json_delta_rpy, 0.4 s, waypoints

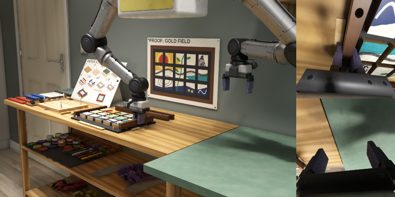R 290 -171 218, 0 0 -100, 0 -100 0, 94. L 131 251 32, 0 0 -100, 1 100 0, 17. Base. Camera -960 -847 446, 71 68 -19, 69 -72 0

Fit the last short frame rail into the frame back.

{"right": {"position": {"x": -0.1, "y": -0.1, "z": 0.0}}, "left": {"position": {"x": 0.0, "y": 0.2, "z": -7.7}, "rotation": {"roll": 0.0, "pitch": 0.2, "yaw": -0.1}, "grip": 0.29}, "base": {"forward": 0.0, "left": 0.1, "turn_left": 0.0}}
